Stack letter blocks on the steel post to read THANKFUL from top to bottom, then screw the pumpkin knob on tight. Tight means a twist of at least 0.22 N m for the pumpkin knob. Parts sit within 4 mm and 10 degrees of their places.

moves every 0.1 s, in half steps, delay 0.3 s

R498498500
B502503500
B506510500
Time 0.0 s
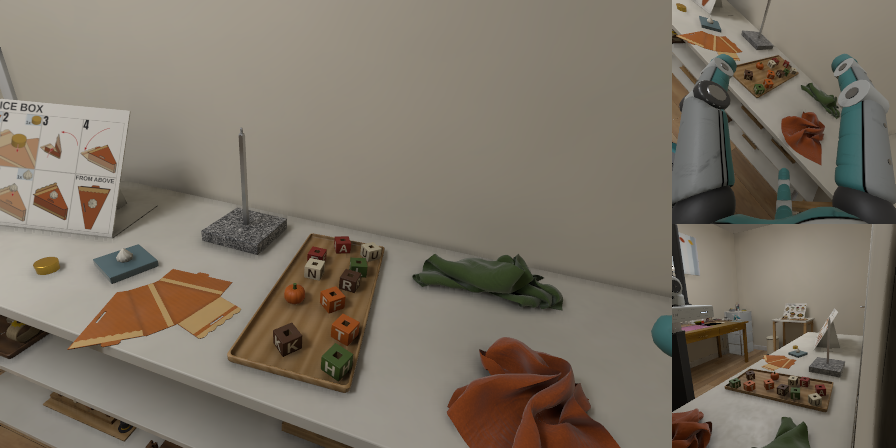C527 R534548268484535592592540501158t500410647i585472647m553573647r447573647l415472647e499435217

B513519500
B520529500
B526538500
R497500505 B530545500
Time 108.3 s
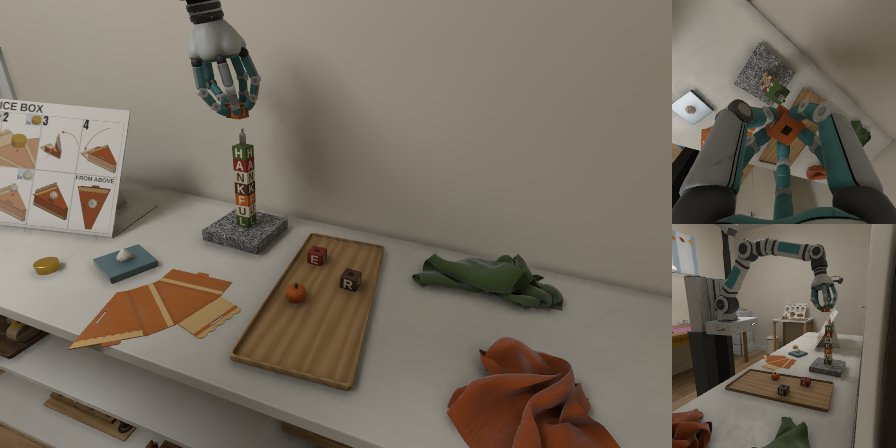C527 R448532434522597514580491441034t500476646i525492647m515520647r484520646l477493647e405455329

R503528505
R500526498
R499528496
R502530498
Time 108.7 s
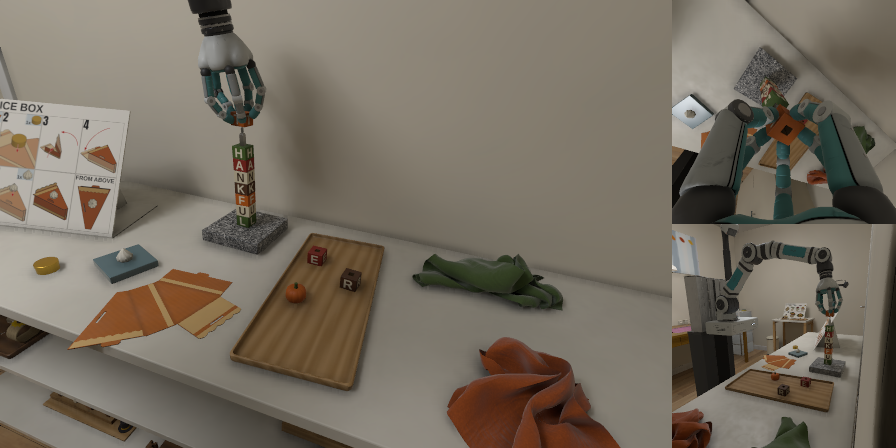C527 R449538439519597512581491442034t500476646i525492647m515520647r484520646l477493647e407459335

R502530498
R502530498
R500520498t500502499i496502499m499497499r502500500l502499499
Rt500499500i500500501m500499500r500499500l501500500
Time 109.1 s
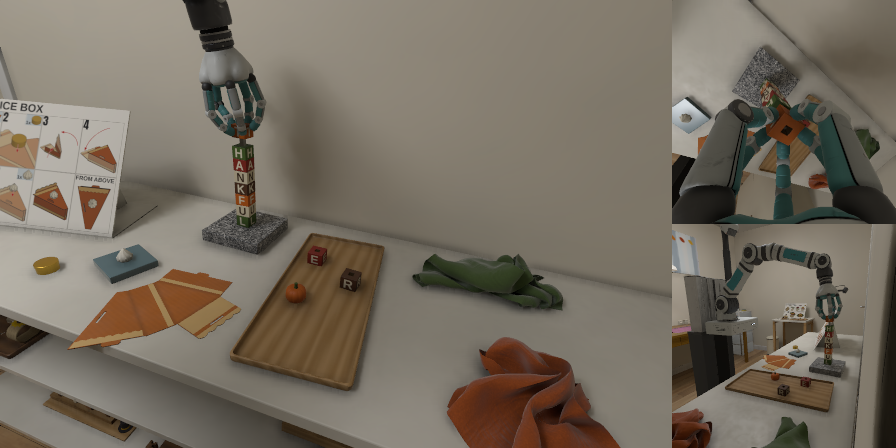C527 R449544439519597512581491442034t500476646i525492647m515520647r484520646l477493647e407460336

Ri501500500m500501500r500501500l499500500
R502498498t500499500m501501500r500501500l499499500
Rt500499500i501500499r500502500l499499500
Rm501501500r499502500l499499500
Rt500495500i505498500m503504500r497505500l495498500
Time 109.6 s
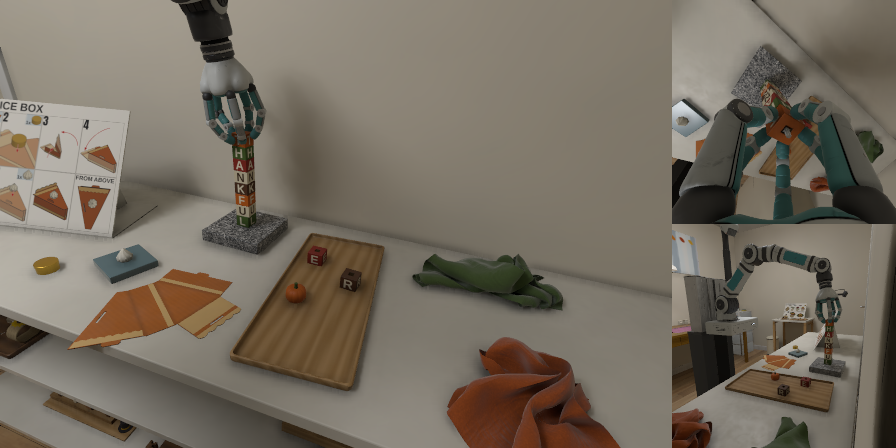C527 R449547439519597512581491442037t500474646i526491648m516522647r483521647l475494647e407461337

Ri504499500l495497500
Ri503499499r499503500
Ri500500499
Rr501500500l500500499
Rm500500499
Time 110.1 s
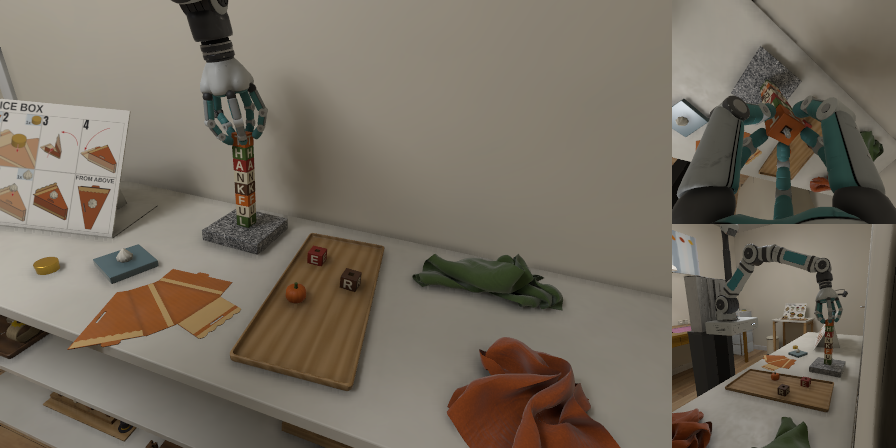C527 R449547439519597512581491442046t500469647i530490647m519525647r481525647l470491647e407461337

hold
R501498496
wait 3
R502468498m499499500
R503436495
R509412486500494500500
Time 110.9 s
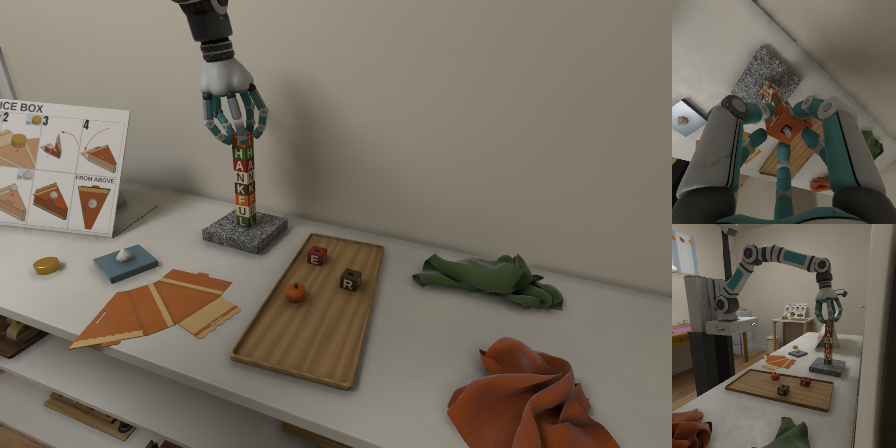C527 R449547439519597512581491442046t500469646i530490647m519525646r482525646l471491646e407461337

R517414472500486498500
R529444453501476496500
R538484439501468494500
R540504439498464492500
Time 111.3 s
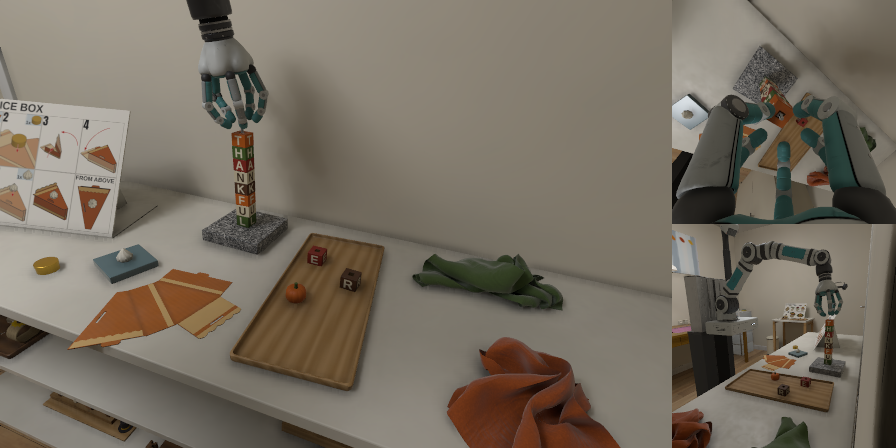C527 R450534437519597513583491445045t500469647i530490647m518524646r482525646l471491646e406457332

R535510444498464492500
R531512451498464492500
R528512456498462490500
R524512460496462491500
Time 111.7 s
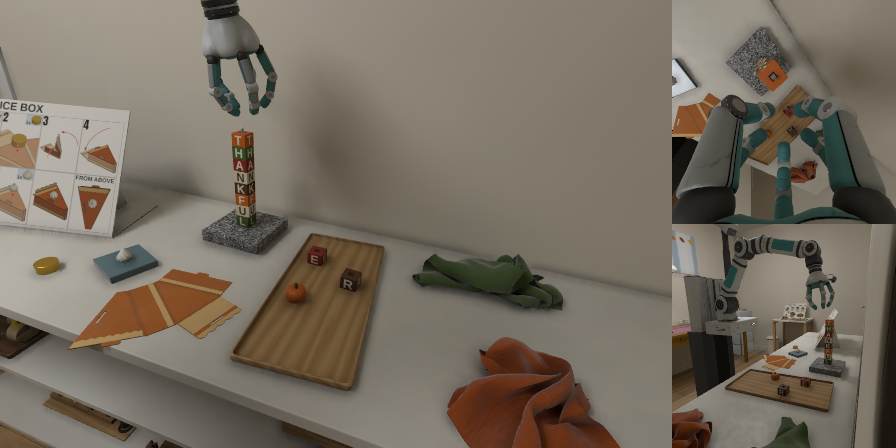C527 R457530425520596517593486466045t500469647i530490647m518524646r482525646l471491646e406450320

R521512463494464491500
R520512467494464491500
R517512472496464491500
R517514474494464491500
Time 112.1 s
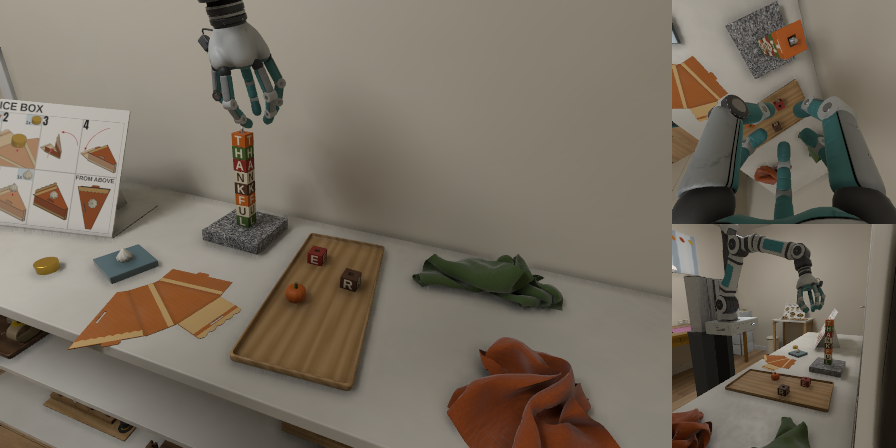C527 R463533416521595521598480493045t500469646i530490647m518524646r482525646l471491646e406447314

R515514474494464489500
R515514474494464489500
R513514475494464491500
R514514477494464491500
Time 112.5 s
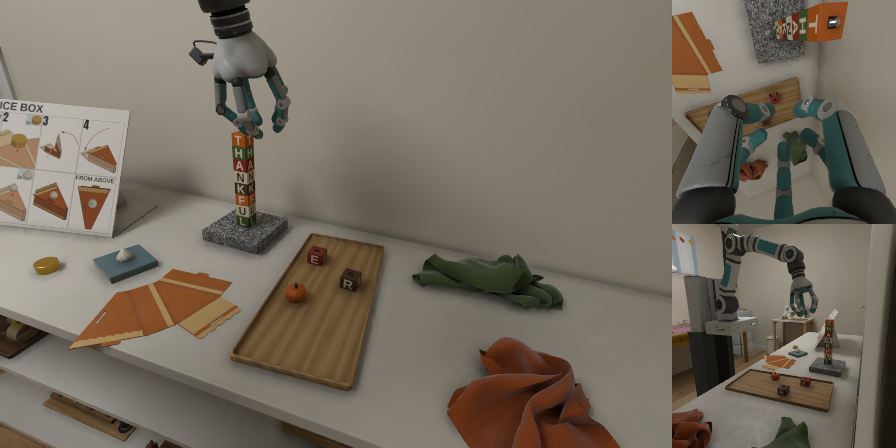C527 R466536411522595523594473521045t500469647i530490647m518524646r482525646l471491646e406446311

R516514476494464489500
R515516474494464489500
R515518474492464491500
R515522472490464492500
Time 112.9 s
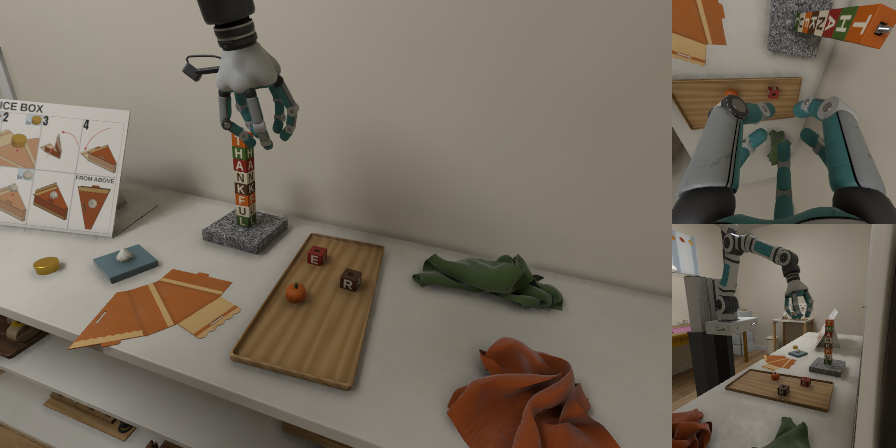C527 R469540406522594525583468547045t500469647i530490647m518524646r482525646l471491646e406445308

R517528472491464494500
R517532472489466494500
R519536472489466496500
R519540472487464497500
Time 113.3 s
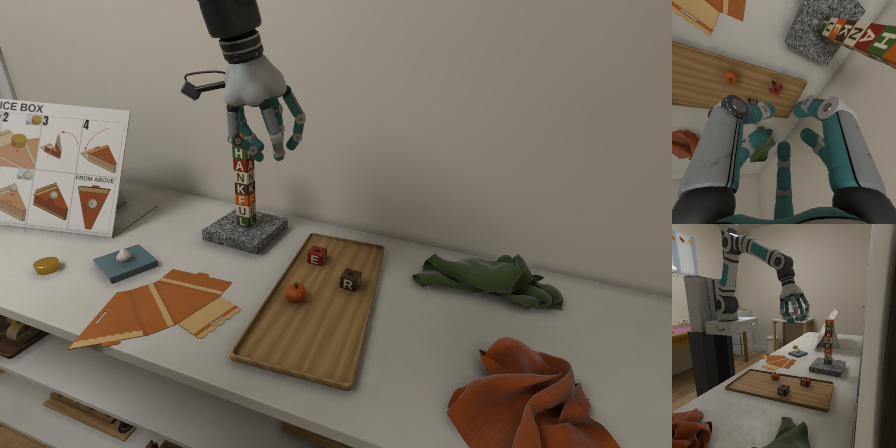C527 R472544401522594525565467569045t500469647i530490647m518524646r482525646l471491646e407445307

R518544470485464499500
R518548470484466501500
R520550469484466501500
R520554469484466503500
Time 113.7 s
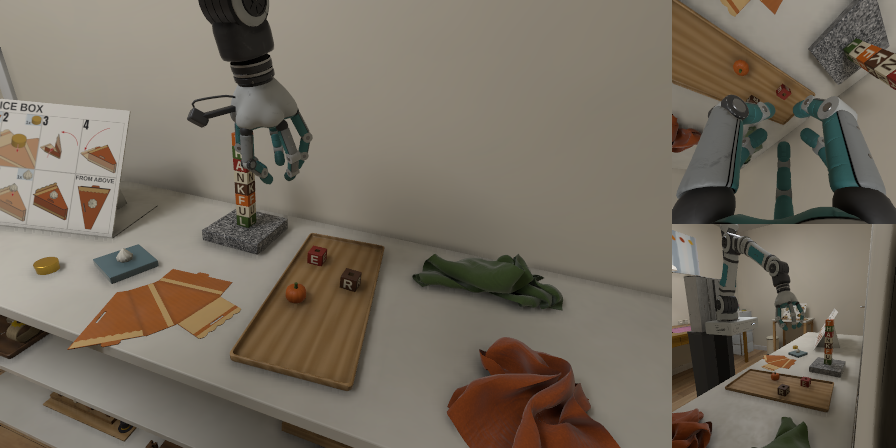C527 R476553395518596521543473586045t500469646i530490647m518524646r482525646l471491646e411447309

R520556469485466505500
R520556469485466505500
R520556469485466507500
R520556469485466507500
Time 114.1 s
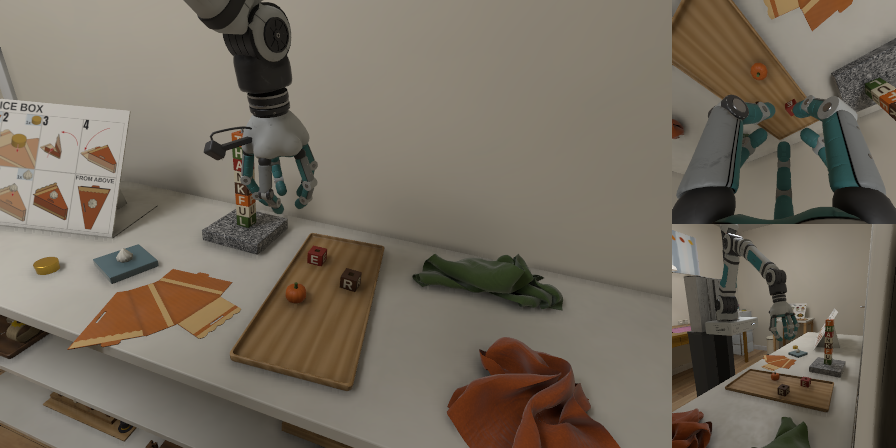C527 R480565388511598513520485597045t500469647i530490647m518524646r482525646l471491646e418451314

R519554472487468507500
R514544477489474506500
R510530482493482506500
R506516489496490503500
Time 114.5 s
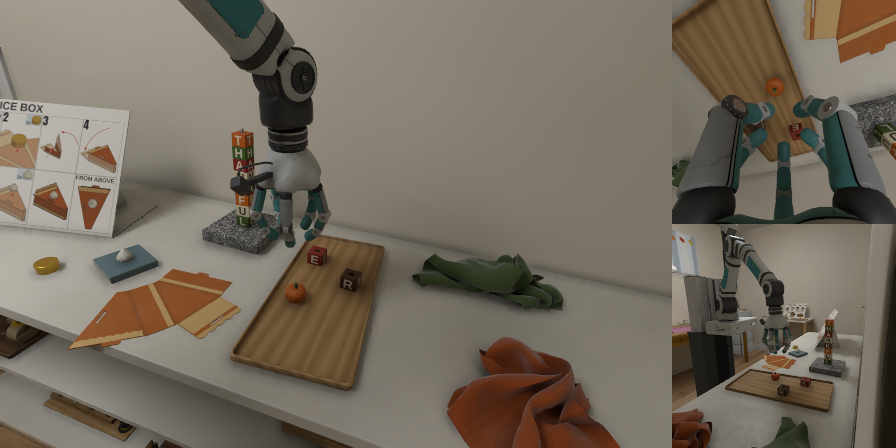C527 R484577382503600504495496600045t500469647i530490647m518524646r482525646l471491646e426456319

hold
hold
hold
hold
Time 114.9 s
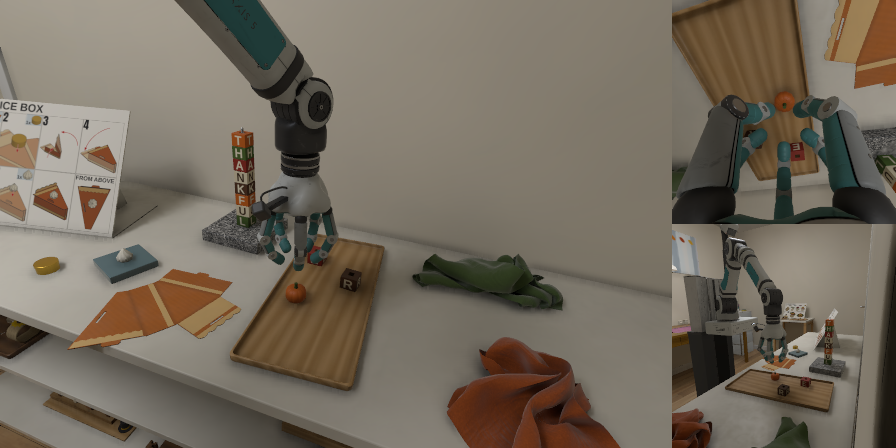C527 R486583378499600500483500599045t500469647i530490647m518524646r482525646l471491646e429459321

hold
R498498500
hold
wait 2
R498522498500506500500
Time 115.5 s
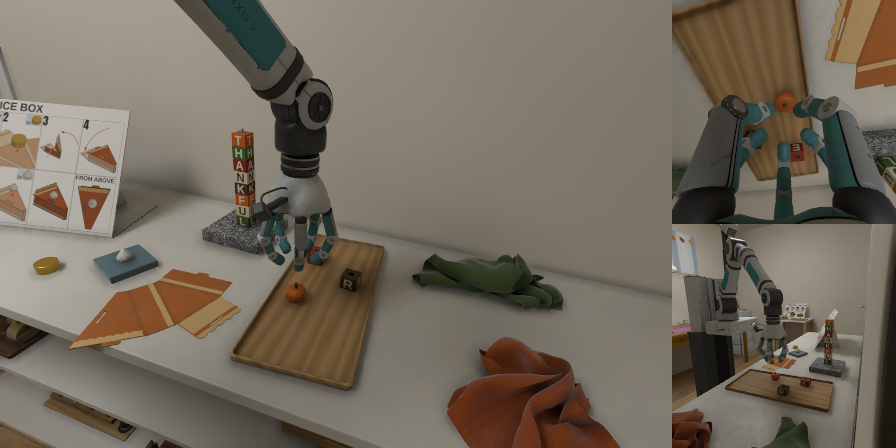C527 R486583379500600500483500599045t500469647i530490647m518524646r482525646l471491646e429459321

R498544498500512500500
R498554498500510500500
R498550498502506498500
R497546496
R500542498
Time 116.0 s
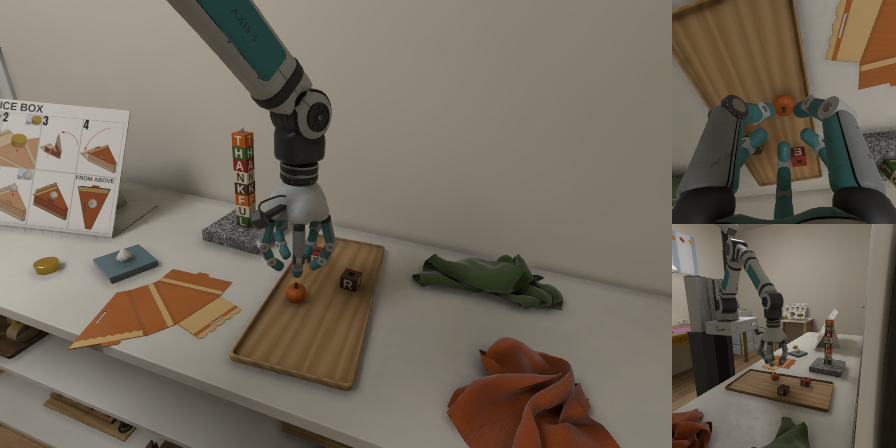C527 R486590379500600500489500599045t500469646i530490647m518524646r482525646l471491646e431462324

R500536498
R500528498500500500500t500502500i498501500r501499500l501500500
R498516498t500505500i495502500m498497500r503496500l504501500
R500506498
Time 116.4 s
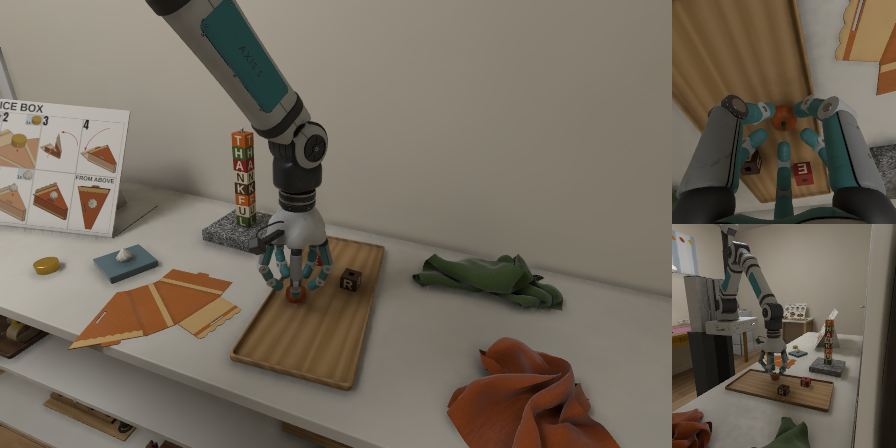C527 R486600379500600500490500600045t500469646i530490647m518524646r482525646l471491646e434466327

Rt500505500i495502500m498497500r503496500l504501500
Rt500505500i495502500m497497500r503496500l504501500
Rt500505500i495502500m497497500r503496500l504501500
Rt500501499i498500499m500499500r501499499l501500500
